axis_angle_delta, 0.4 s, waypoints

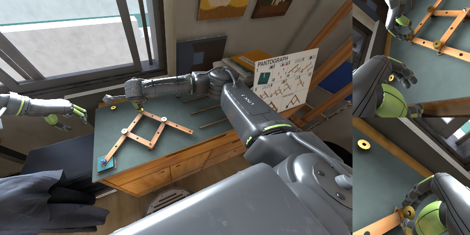R 555 -5 58, 0 0 -100, 100 -5 0, 17, tips 15 28 124, 25 58 125, 7 61 125, -10 43 56, -22 42 51. L 488 244 133, 0 0 -100, -34 94 -1, 36, tips 14 -22 124, 23 -73 126, 6 -72 125, -10 -40 66, -21 -39 60. Base. Head -21 51. Camera 95 -26 511, 58 -23 -78, -36 -93 0

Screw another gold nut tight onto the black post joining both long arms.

right position: 0.0 0.0 0.0; rotation: -0.07 -0.08 -0.99 2.1; gripper: 0.2; thumb: 0.6 2.9 -1.1; index: -0.4 -1.4 -0.6; middle: -0.1 -1.4 -0.6; ring: 0.0 0.0 0.0; little: 0.1 0.0 0.0
left position: 0.0 0.0 0.0; rotation: 0.97 0.18 -0.13 0.1; thumb: 0.0 0.0 0.0; index: 0.0 0.0 0.0; middle: 0.0 0.0 0.0; ring: 0.0 0.0 0.0; little: 0.0 0.0 0.0
base: 0.0 0.0 0.0
head: 0.1 0.0
